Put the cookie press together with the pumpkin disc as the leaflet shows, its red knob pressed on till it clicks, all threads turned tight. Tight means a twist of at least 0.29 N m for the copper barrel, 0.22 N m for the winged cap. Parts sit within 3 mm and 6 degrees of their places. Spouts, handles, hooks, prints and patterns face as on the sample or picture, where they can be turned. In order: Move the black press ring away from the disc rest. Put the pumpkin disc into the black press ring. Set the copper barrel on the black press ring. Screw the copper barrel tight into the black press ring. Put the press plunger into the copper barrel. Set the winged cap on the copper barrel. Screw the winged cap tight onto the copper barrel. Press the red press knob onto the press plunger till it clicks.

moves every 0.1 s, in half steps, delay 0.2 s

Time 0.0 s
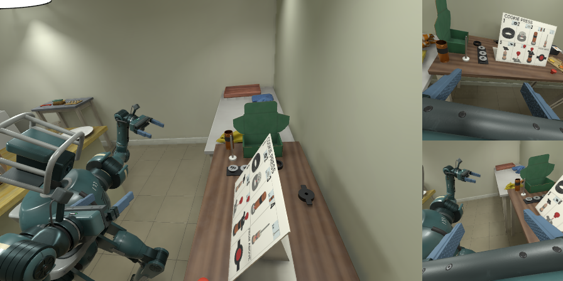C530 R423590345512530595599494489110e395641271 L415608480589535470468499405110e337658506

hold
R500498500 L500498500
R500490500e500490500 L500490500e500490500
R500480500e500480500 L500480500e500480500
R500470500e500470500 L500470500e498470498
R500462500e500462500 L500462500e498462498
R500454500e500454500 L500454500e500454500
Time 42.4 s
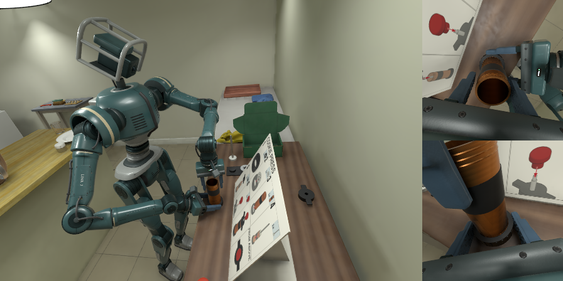C530 R485671406581546538543500409067e376623357 L486647407498600501402499480061e486587481

L500500500502378498500
L500500500502378498500
L500498498502378500500
L498500500502378500500
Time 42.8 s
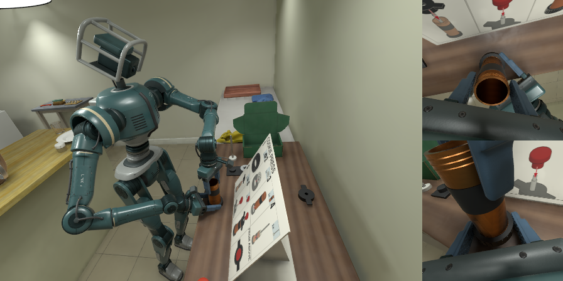C530 R485671406581546538543500409067e376623357 L486647407499600501465501406061e486590481

L500500500502378500500e494518499
L500500500502378500500
L500500500502378500500
L500500500504382499500
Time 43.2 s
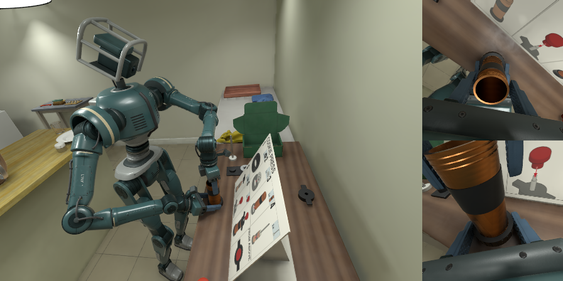C530 R485671406581546538543500409067e376623357 L486647407498600501541502409061e485592481

L500500500502402500500
L500500500502430498482
L500500500502460500500
hold
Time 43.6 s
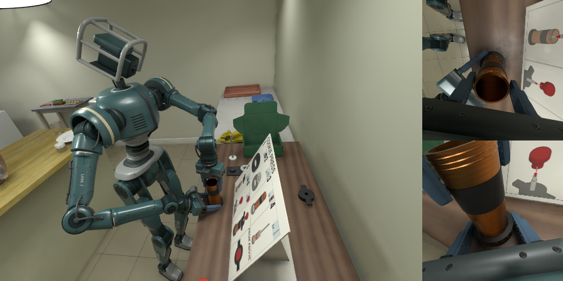C530 R485671406581546538543500409067e376623357 L486647407499600501593502463061e484595481

hold
hold
hold
L502500500498526500500
L502500500498556500500
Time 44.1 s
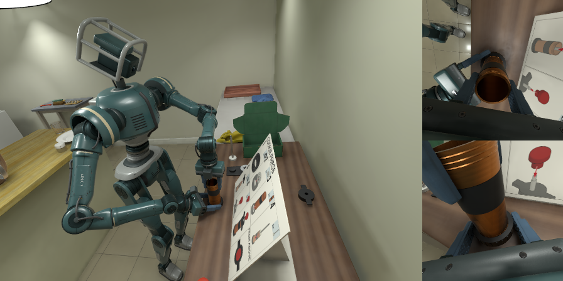C530 R485671406580546538542501409067e376623357 L486647407498600502597502474052e483595481

L502500500498586500500
L502502500496610501500
L502502500496620501500
L502502498496624501500
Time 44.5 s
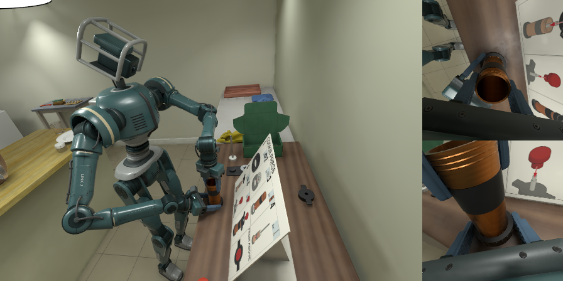C530 R485671406580546538542500409067e376623357 L486647407499600502575502434052e484594481

L502502498496624503500
L502502498496624503500
L502502498496624503500
L502502498496624503500
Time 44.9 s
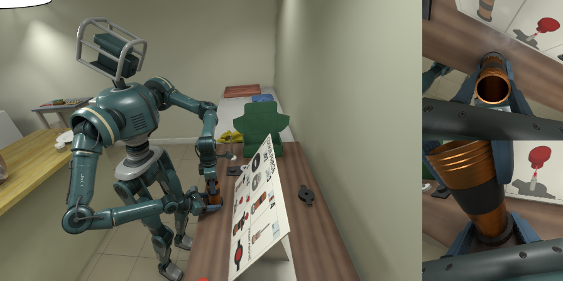C530 R486671406580546538542501409067e376623357 L486647407499600503496502400052e485591481

L501502496497624505500
L499502496497624505500
L499502496495624505500
L497504496495624505500
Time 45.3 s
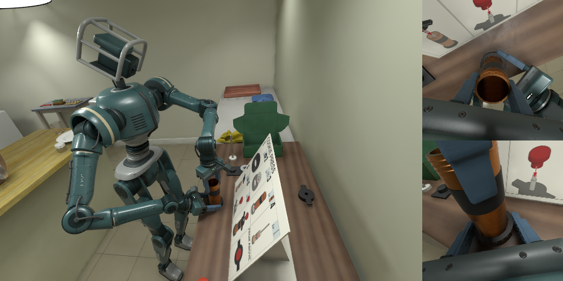C530 R486671406580546538542501409067e376623357 L486647407500600503419501441052e486588481

L497504496497624507500e500502500
L497504496497624507500
L497504496499624506500
L498502498499624504500
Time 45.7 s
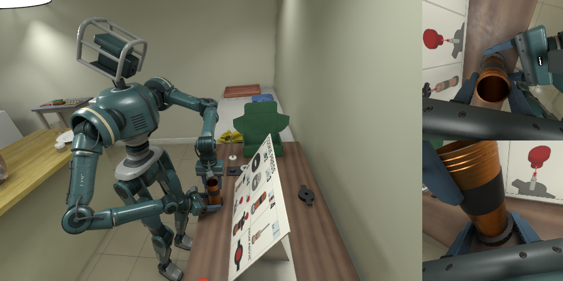C530 R486671406580546538542502409067e376623357 L486647407500600502404500526052e486587481

L496502499499624504500
L496502499499624504500
L496502499499624504500
L496502499501626504500
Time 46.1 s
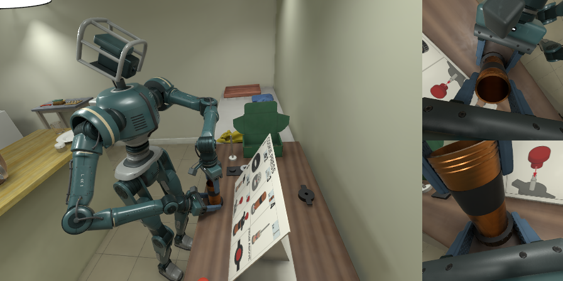C530 R485671406580546538542501409067e376623357 L487647407500600501460499592052e487585481

L496502501501626504500
L498502500501624504500
L498502500501622504500
L498502500500618502500
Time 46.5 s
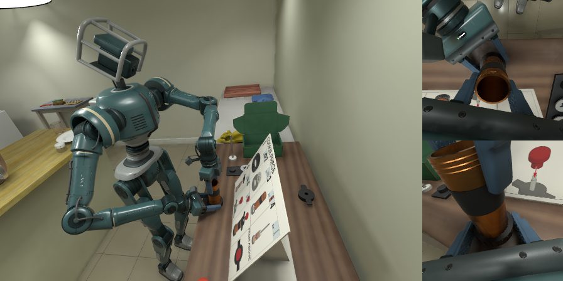C530 R485671406580546538542501409067e376623357 L486647406500600501548500588052e487584481

L498502502500598502500
L498502502500572502510
L500502502500540502500
hold
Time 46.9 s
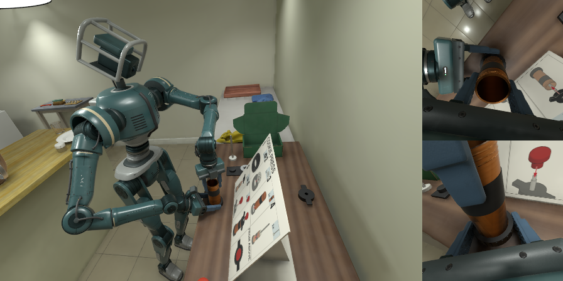C530 R485671406581546538542500409067e376623357 L486647406499600501596500530052e487583481

L500500500
hold
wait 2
L500500500502476500500
L500500500502448500500
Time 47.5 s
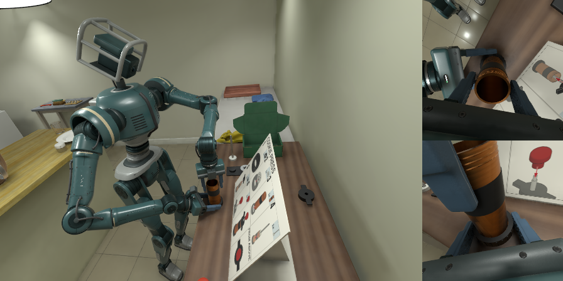C530 R485671407581546538543500410067e376623357 L486647407499600501598501519062e487583481

L500500500502418500500
L500500500502396500500
L500500500502384500500
L500500500502382498500e498514502
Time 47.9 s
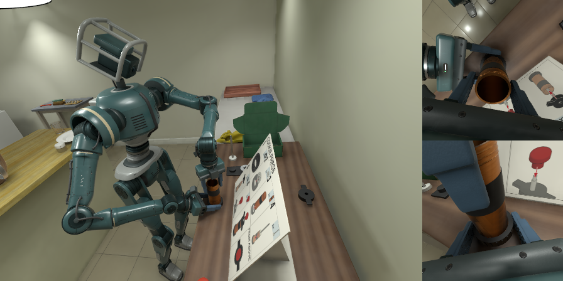C530 R485671406581546538543500410067e376623357 L486647407499600502586500551062e487583480

L500500500502382498500
L500500500502384500500
L500500500502382500500
L502500500502382498500
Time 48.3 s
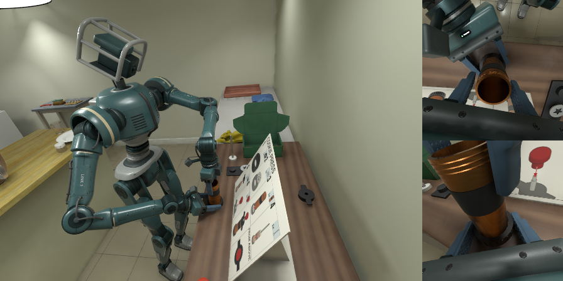C530 R485671406581546538543500409067e376623357 L486647407499600501518499598062e486585481

L500500500502382498500
L500500500502382500500
L500500500502384500500
L500500500502382500500
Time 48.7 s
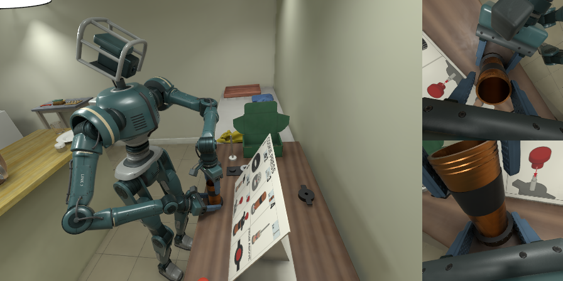C530 R485671406581546538542500409067e376623357 L486648407499600501437498577062e486586481

L500500500502382500500
L500500500504382499500
L500500500504382497500
L500500498502384498500
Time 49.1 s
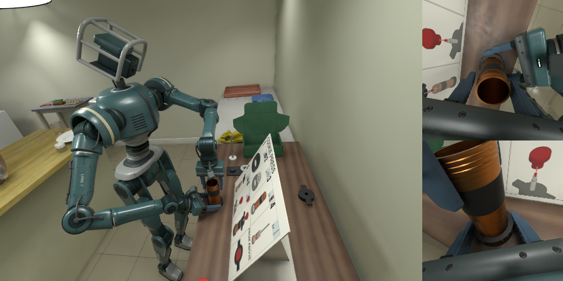C530 R485671406581546538542500409067e376623357 L486648407498600501400498503062e486588481

L500500498502384498500
L500500500502386500500
L500500500502406500500
L500500500502432500482
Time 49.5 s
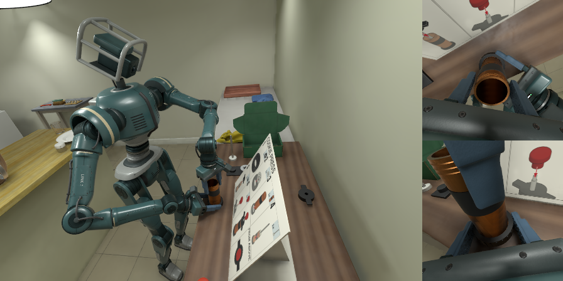C530 R485671406581546538543500409067e376623357 L486648406499600501433500426062e486589481

L500500500500462500500
hold
hold
hold
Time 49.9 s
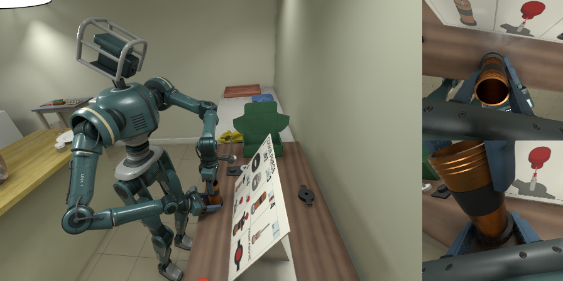C530 R485671406581545538542500409067e376623357 L486648407498600502479501402053e485590481

hold
L498500498500526500500
L498500498498554500500
L498500498498584500500
L498500498496606503500
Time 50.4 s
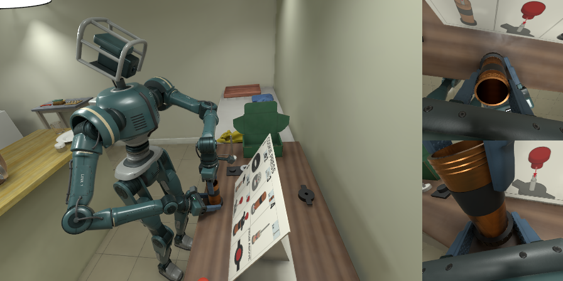C530 R485671406581545538542500409067e376623357 L486648407499600502473501404052e485590481

L498500498496616503500
L498500498496620503500
L498500500496620503500
L498500500497620505500
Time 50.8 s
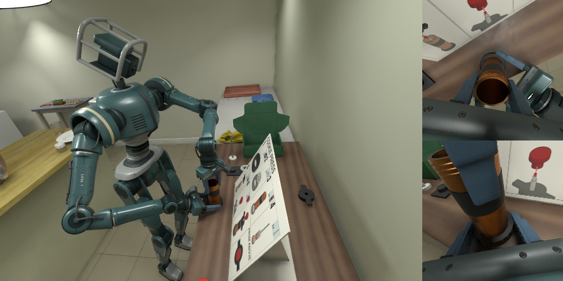C530 R485671406580546538542500409067e376623357 L486648407499600502417501445052e486588480

R498500502500498500500 L500500500500490500500
hold
hold
hold
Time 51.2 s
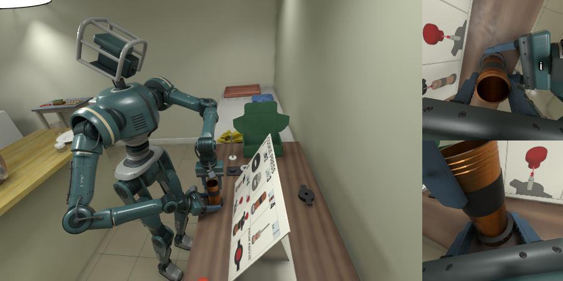C530 R485671406581546537541500409068e375624358 L486648407500600502400500497052e486587480

hold
L502500502502492500513
hold
hold
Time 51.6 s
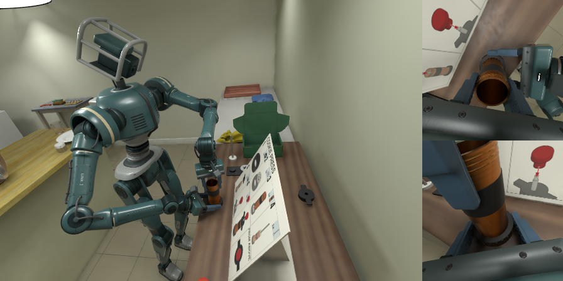C530 R485671406579547539545500410067e377621355 L486648406500600501401500483052e486587480

hold
hold
hold
hold
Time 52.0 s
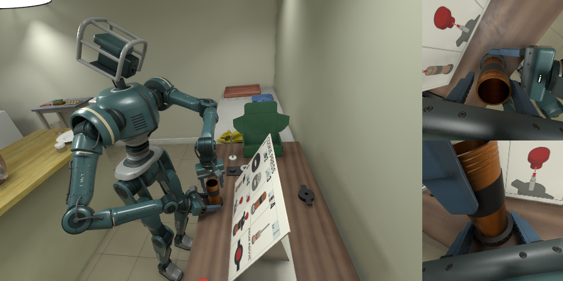C530 R485671406581546537542499409067e375623357 L486647406500600502402501480065e486587480

L500486500
L500468500
L505452505498506498500
L510448515493514497473
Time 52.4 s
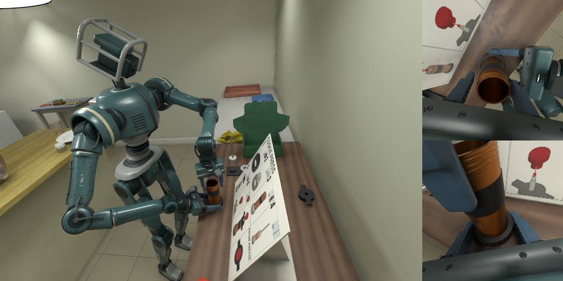C530 R485671406581546537542499409067e375623357 L486646406500600502402501480065e486586480

L523454541488536488500
L537464567482560478500
L543472590483572472500
L540476601487576472500
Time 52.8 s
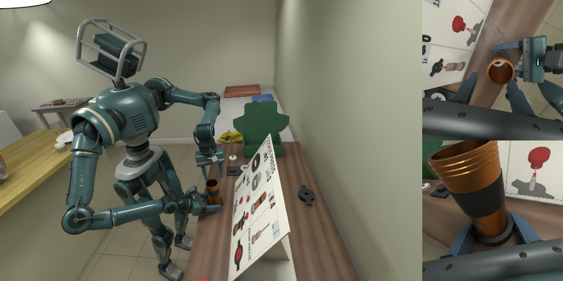C530 R485671406581546537542499409067e376623357 L489636412507600495400507498050e491581487

L535480608496576472500
L530482613504572473500
L525484620512570474500
L522484624519568477500
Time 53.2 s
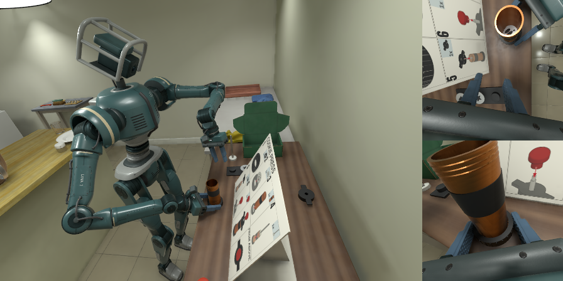C530 R485671406581546537542499409067e376623357 L499630437522595480422529555038e499576523

L520486626525566480500
L522488624529566481500
L523490624536566482500
L525490622538566482500
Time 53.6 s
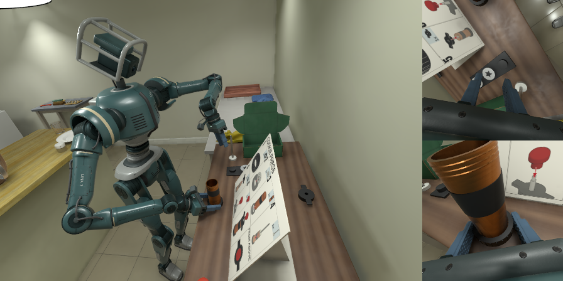C530 R485671406581546537542499409067e376623357 L503627460527595482457529586038e496572542

L525494605536560486500
L523502581531548489500
L518514548519528495500
L511522519
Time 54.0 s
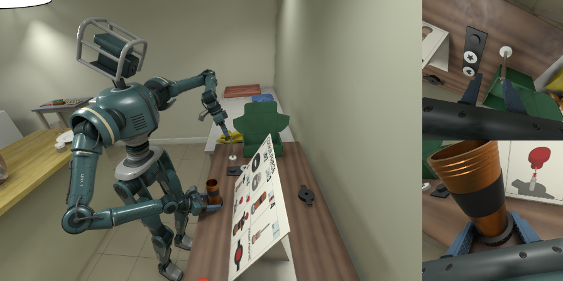C530 R485671406581546537542499409067e376623357 L508625484532594493502507600038e487568562

L506518501
L502508498
hold
L500500500
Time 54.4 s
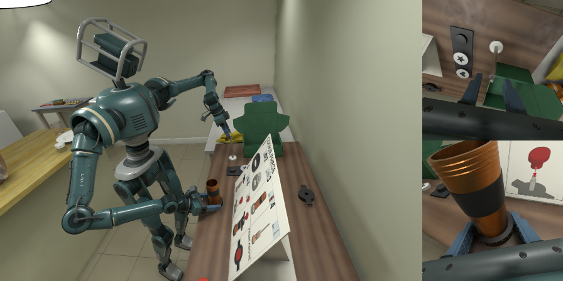C530 R485671406581546537542499409067e375623357 L510629488533594496510501599038e484569565

hold
L504504501
L508508501
L512518502
L516528499
L514534500
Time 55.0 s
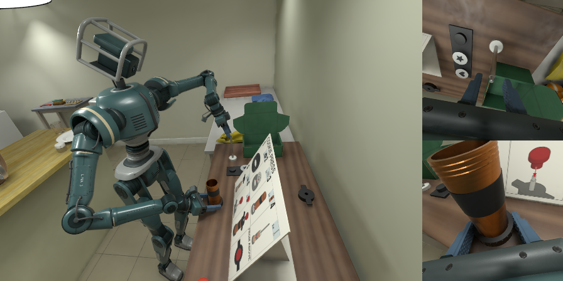C530 R485671406581546537542499409067e375623357 L511630488533594496510501599038e485570565

L512536498e505508493
L508530499e504502497
L506520499
L502510500
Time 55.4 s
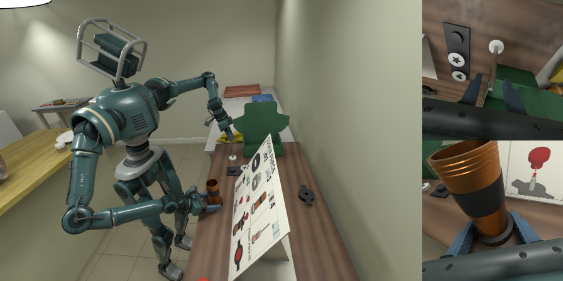C530 R485671406581546537542499409067e375623357 L514637488533594496510501599038e485572564

L500504500
hold
L500500500500500500462
hold
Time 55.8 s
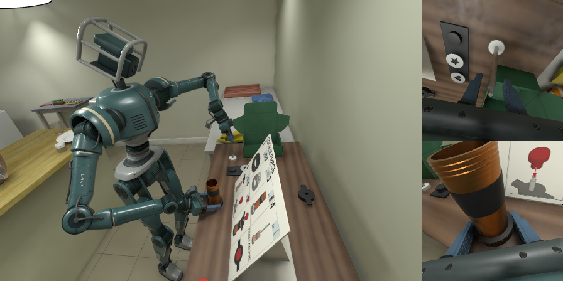C530 R485671406581546537542499409067e375623357 L515639488533594496510501599038e486572563

hold
hold
hold
hold
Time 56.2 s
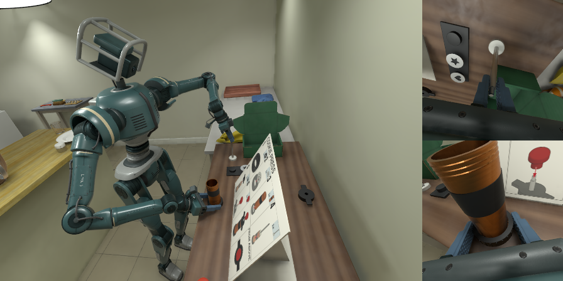C530 R485671406581546537542499409067e375623357 L515639488533594496510501599012e486572563

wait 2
L500486500
L499472496500502500500
L492462473498510498500
L483460444496520499500
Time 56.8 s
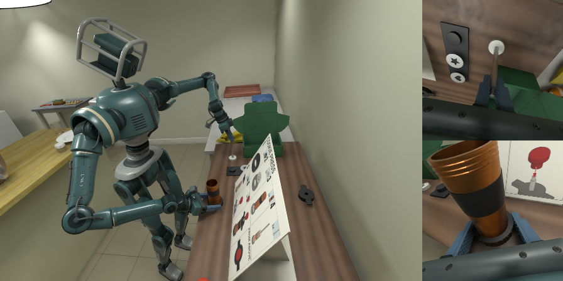C530 R485671406581546537542499409067e375623357 L515638488533594496510501599011e486572563

L472456413496532499500
L465452394496540499500
L458446387496542499500
L455442392498540498500e531470414
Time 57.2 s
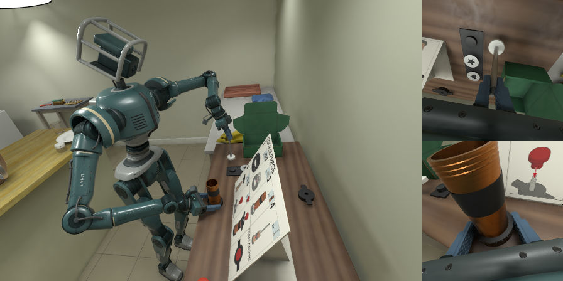C530 R485671406581546537542499409067e375623357 L511630477533594489524503597011e489569558

L453440396501540496500e525460413
L452438398503538495500
L450438401504538497500
L450438399504538497500
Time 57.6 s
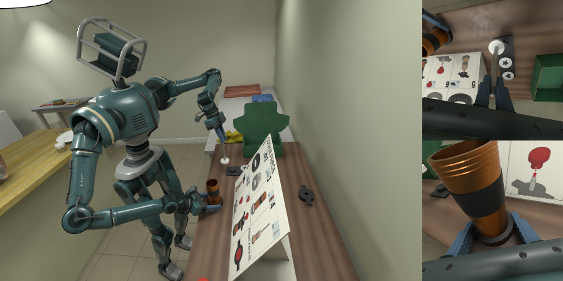C530 R485671406581546537542499409067e375623357 L502618454529593479552503585011e496563540

L453448394504538499500
R500500500 L456458387504538499500
L461472383500536502500
L465484382498536502500
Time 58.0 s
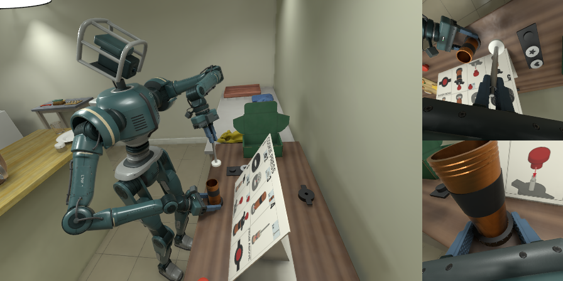C530 R485671406581546537542499409067e375624357 L491605432524594475574499568011e497556518

L472496397498532502500
L481506418496524501500
L491516455496514501500
L498520484
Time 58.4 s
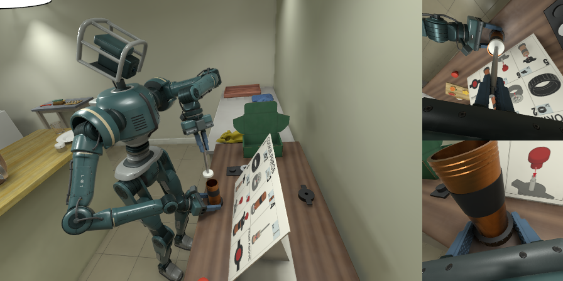C530 R485671406581546537542499409067e375624357 L483601408515594471589500546011e493555496

L502514500
hold
hold
hold
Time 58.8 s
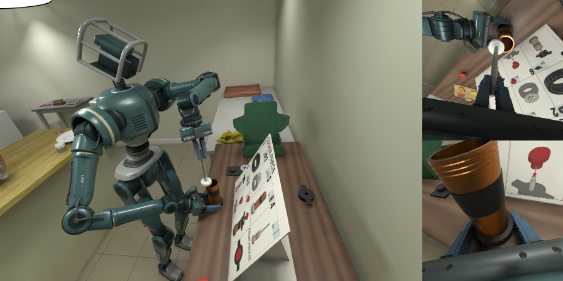C530 R485671406581546537542499409067e375624357 L482605402513594469591501540011e492558492

L505500503
L511502508
L518504513
L521506517
L516512514
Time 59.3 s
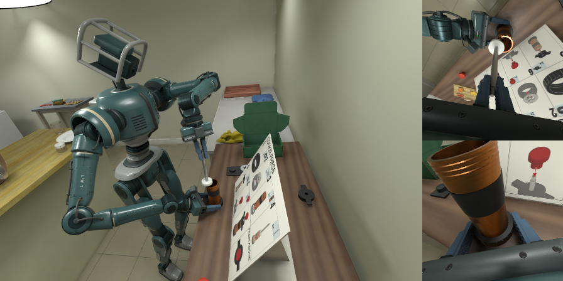C530 R485671406581546537542499409067e375624357 L483605402513594469591501541011e493558493

L511520508
L505520503
L502514502
hold
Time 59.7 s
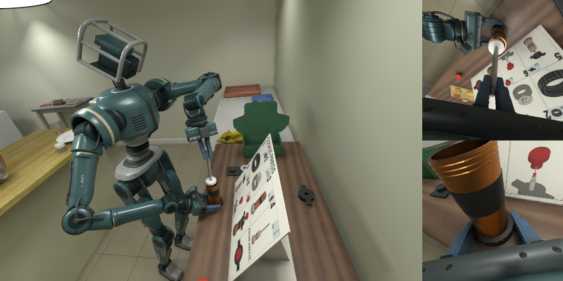C530 R485671406581546537542499409067e375624357 L486608405513594469591501541011e494560496

hold
hold
L500512500
L498526500
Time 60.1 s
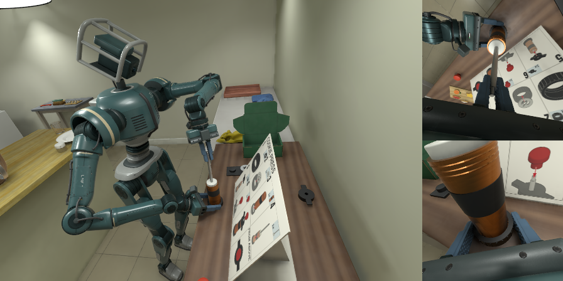C530 R485671406581546537542499409067e375624357 L487609405513594469591501541011e494561496

L498546500
L500558500
L498566500
L498568500
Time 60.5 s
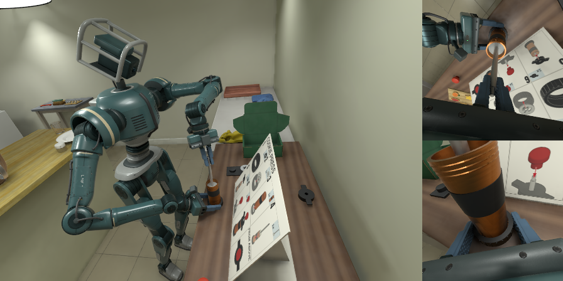C530 R485671406581546537542499409067e375624357 L487617405513594469591501541011e495564496

L498566500500500502500
L498564500
L498550502
L496534503
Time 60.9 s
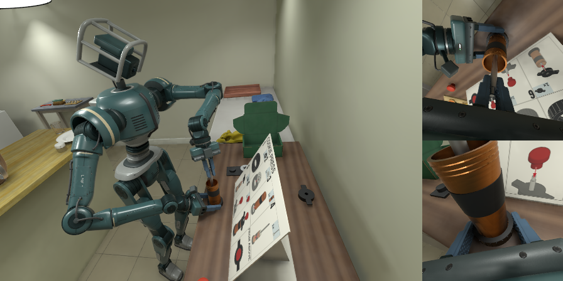C530 R485671406581546537542499409067e375624357 L487631405514594468591501541011e495571496

L496516503
L498506500502500502515
hold
L500500500
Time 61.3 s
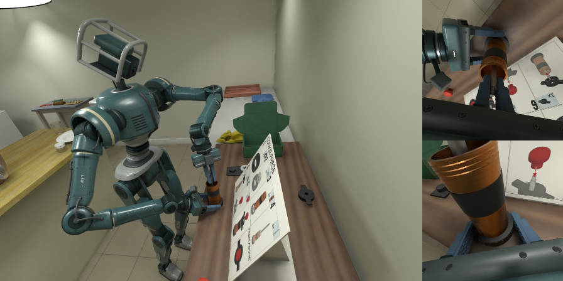C530 R485671406580546537542499409067e375624357 L487637405514594468591500541012e495575496

hold
hold
hold
R502500500500500500526 L498482502500500500512
L499464506
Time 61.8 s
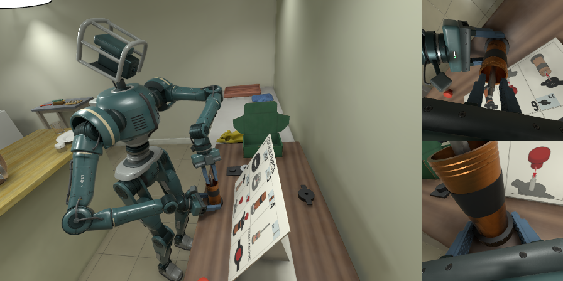C530 R485671406580546537542499409067e375624357 L487638405513594469591501541026e495575495

R500500500 L502450512
R496498501 L507448521500500498500
R485490494 L534462549501496492500
R472480488 L559484578502494488500e515470572
